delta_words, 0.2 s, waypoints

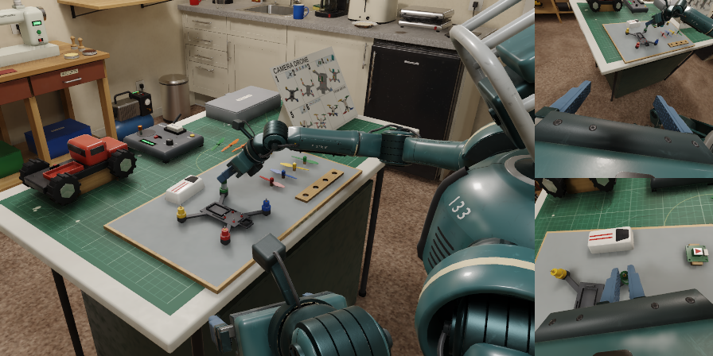R -113 595 1083, -66 70 27, 38 0 93, 15. L 1 406 394, -27 58 76, 94 1 33, 110. Base. Camera 674, 0 48 87, 100 -1 0

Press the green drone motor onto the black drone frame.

R left 1 down 5 tipaway 0 close 15 L right 0 B500500500
